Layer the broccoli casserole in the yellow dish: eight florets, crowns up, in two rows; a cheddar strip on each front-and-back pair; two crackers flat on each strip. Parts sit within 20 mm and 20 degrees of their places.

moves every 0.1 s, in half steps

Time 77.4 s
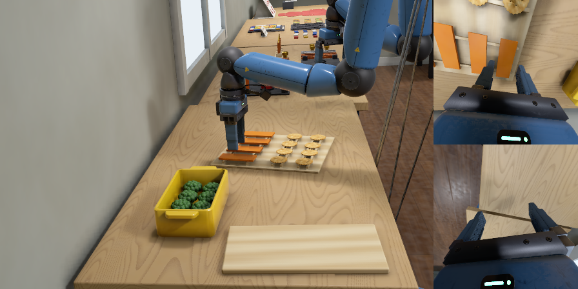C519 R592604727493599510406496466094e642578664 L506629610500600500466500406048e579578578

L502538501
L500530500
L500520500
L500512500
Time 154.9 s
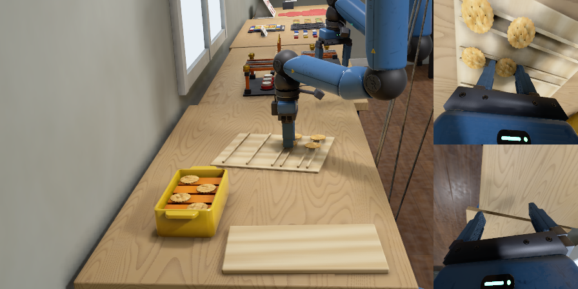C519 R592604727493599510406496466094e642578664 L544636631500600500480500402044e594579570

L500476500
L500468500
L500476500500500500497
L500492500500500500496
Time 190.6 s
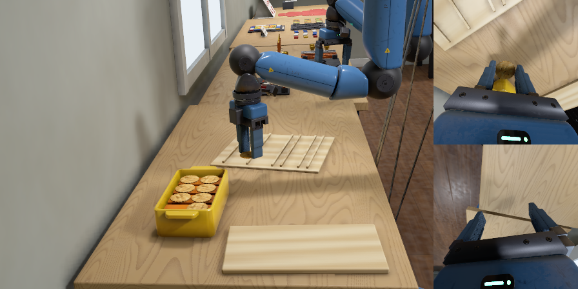C519 R592604727493599510406496466094e642578664 L513621572500600500555500416042e592579573

L433500417
L433500417499502502500
L434500415
L435500415
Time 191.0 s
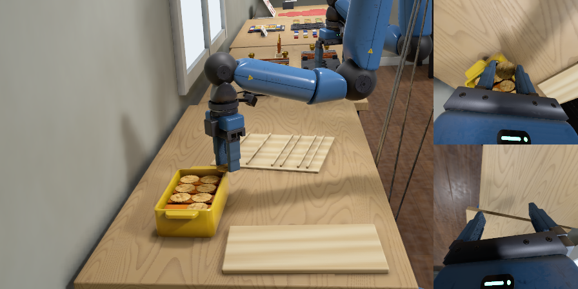C519 R592604727493599510406496466094e642578664 L498621553500600501554501416042e577578570

L433498417
L435498417
L435500417498502499500
L437500418
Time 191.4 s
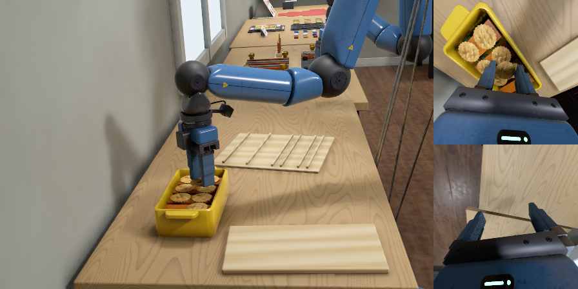C519 R592604727493599510406496466094e642578664 L486622537500600500553500415042e561573562

L439498423
L445498431499500502500
L458498448
L473498466
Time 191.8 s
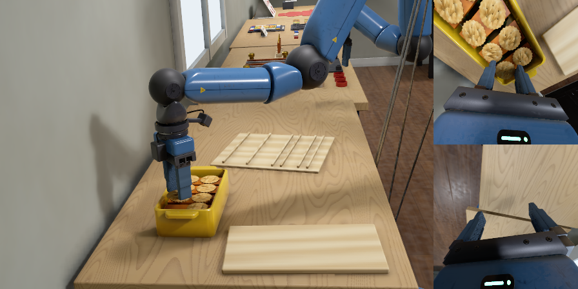C519 R592604727493599510406496466094e642578664 L473622521500600500553500415042e547565553

L487498483
hold
hold
hold
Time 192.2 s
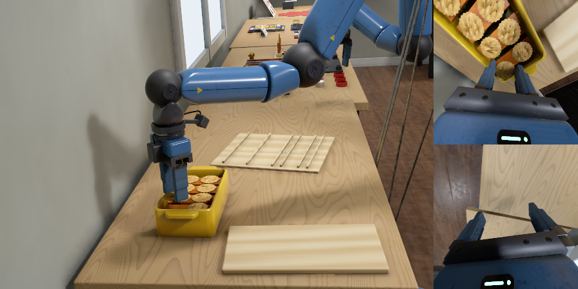C519 R592604727493599510406496466094e642578664 L472621520500600500553500415042e545563552

hold
L499516502
L501530503
L502526501
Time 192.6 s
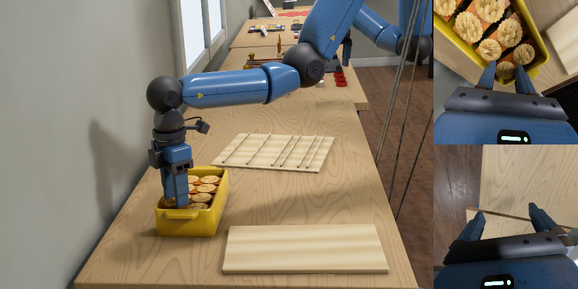C519 R592604727493599510406496466094e642578664 L472625520500600500553500415042e545563552

L500514500
hold
L500500500
hold
hold
L500500500500500500506
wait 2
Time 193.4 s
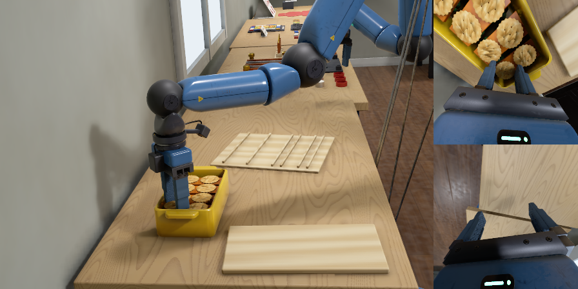C519 R592604727493599510406496466094e642578664 L472627520500600500553500415042e545563552

hold
hold
hold
L502488501
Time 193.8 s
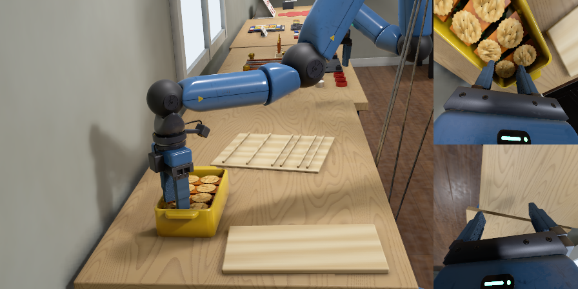C519 R592604727493599510406496466094e642578664 L472627520500600500553500415048e545563552

L502468501
L499454504
L497446509
L496454518
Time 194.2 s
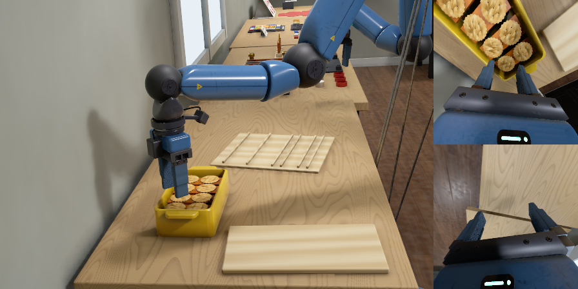C519 R592604727493599510406496466094e642578664 L472618521500600500553500415048e545563553

L494476525
L494494523
hold
hold
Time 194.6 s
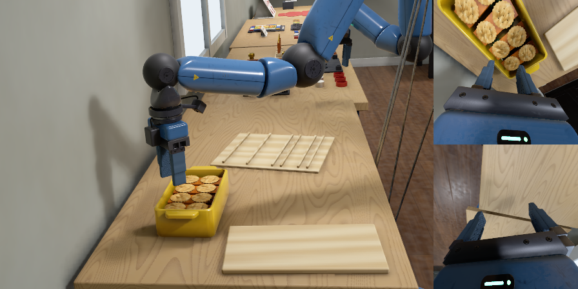C519 R592604727493599510406496466094e642578664 L471614525500600500553500415048e545564554

hold
hold
L502482501500500500540
L506462502500500500540
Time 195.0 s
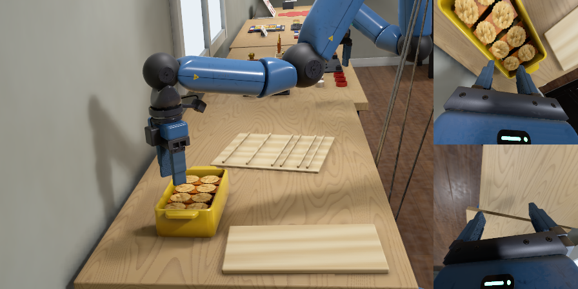C519 R592604727493599510406496466094e642578664 L471613525500600500553500415048e545564554

L518450508499500504540
L535446514497500508540
L558456523497500509540
L575472529497500509540
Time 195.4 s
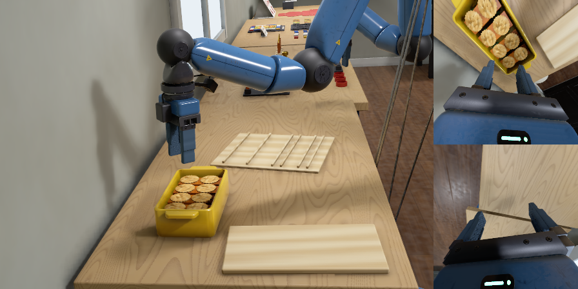C519 R592604727493599510406496466094e642578664 L478602528495600498553501415049e553568557

L578488530496500507540
L571496528496500507530
L554500522498500506500
L535502514
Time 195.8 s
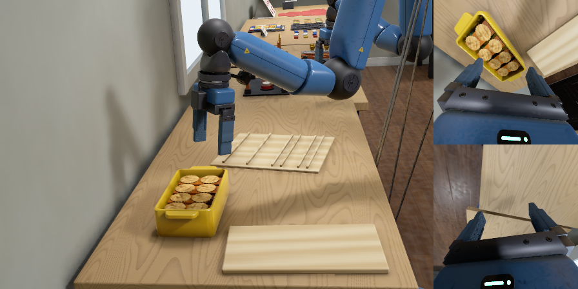C519 R592604727493599510406496466094e642578664 L494600534488599495553502415093e568575563

L517502506
hold
hold
hold
